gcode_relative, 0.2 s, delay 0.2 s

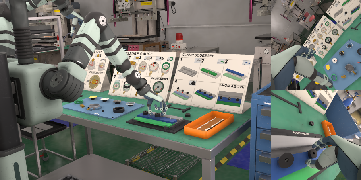R 484 -310 848, -1 0 -100, 63 -78 0, 34, tips 13 16 104, 20 63 105, 5 63 105, -9 34 56. L 442 124 1218, 0 0 -100, -100 0 0, 81, tips 13 10 103, 18 -89 104, 3 -89 105, -11 -90 102. Base. Camera -610 -1126 1298, 74 63 -24, 64 -77 -6

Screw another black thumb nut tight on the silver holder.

T1 G91 G1 X-0.7 Y-0.7 Z-0.1 A0.2 B0.0 C20.6 S34.1
T2 G91 G1 X0.1 Y-0.5 Z0.0
